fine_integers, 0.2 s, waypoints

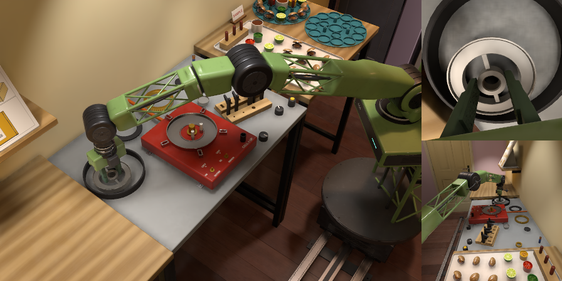R 1122 304 837, 0 0 -100, -77 -63 0, 41. Base. Camera 847 1260 1998, -3 -69 -72, -100 5 0
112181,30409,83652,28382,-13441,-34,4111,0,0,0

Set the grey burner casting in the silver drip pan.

110549,29403,86504,28471,-13255,-30,3281,-3,-1,-2
